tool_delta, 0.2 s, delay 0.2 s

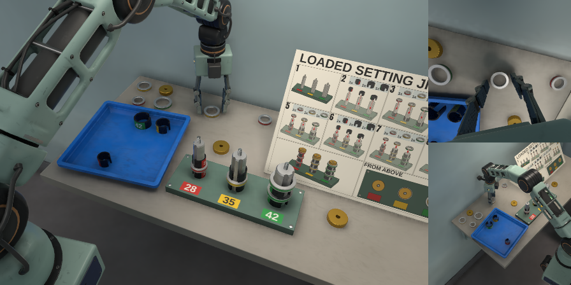R 9 625 796, 1 100 0, 99 -1 12, 60. Base. Camera 653, 2 70 72, 100 -2 0

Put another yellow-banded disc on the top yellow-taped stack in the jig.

R500501505 B500500500
